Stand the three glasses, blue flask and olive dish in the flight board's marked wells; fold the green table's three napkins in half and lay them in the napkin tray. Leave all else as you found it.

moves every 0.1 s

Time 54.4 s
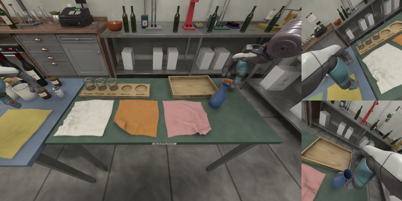C545 R603578368500600500515500599079t521508653i533608655m509608654e669536251 L368577333500600500501500400072t522488653i534396655m509396655e330532199 E500546

R500502500t500502500i500498500m500498500
R499509501t500505500i500495500m500495500
R499518501t500505500
R499525501t500505500i500495500m500495500
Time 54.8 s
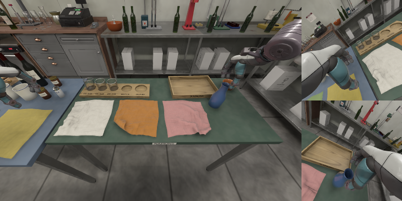C545 R602581369500600500515500599073t521511653i533604655m509605654e669537251 L368577333500600500501500400072t522488653i534396655m509396655e330532200 E500546

R500527500t500504500i500495500m500495500
R500524500t500504500i500495500m500495500
R500519499t500504500i500495500m500495500
R500511500t500504500i500495500m500495500
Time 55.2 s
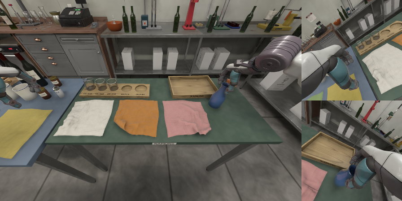C545 R602592369500600500515500599061t522517653i533598655m509598654e669540250 L368576333500600500501500400072t522488653i534396655m509396655e330532200 E500546

Rt500504500i500495500m500495500
Rt500504500i500495500m500495500
R500500500t500504500i500495500m500495500
Rt500504500i500495500m500495500
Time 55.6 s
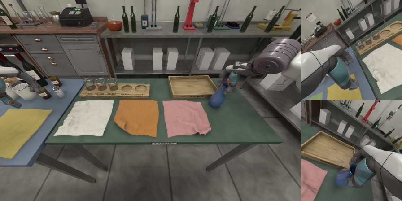C545 R602593369500600500515500599050t522521653i533592655m509592654e669540250 L368577333500600500501500400072t522488653i534396655m509396655e330532200 E500546

Rt500504500i500495500m500495500
Rt500504500i500495500m500495500
Rt500504500i500495500m500495500
Rt500505500i500495500m500495500
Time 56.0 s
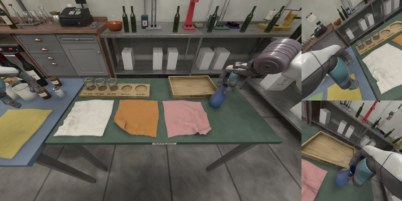C545 R602593369500600500515500599039t522526653i533585655m509585654e669540250 L368577333500600500501500400072t522488653i534396655m509396655e330532200 E500546

Rt500505500i500495500m500495500
Rt499500500i500495500m500495500
Ri500495500m500495500
Rt500502500i500499500m500499500
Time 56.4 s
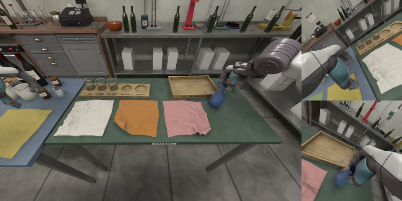C545 R602593369500600500515500599032t522528654i533580655m509581655e669540250 L368577333500600500501500400072t522488653i534396655m509396655e330532200 E500546

Rt501511498i500498499m500498499
Rt502520496i499495498m500495497
Rt502523494i499491497m499491496
Ri499490497
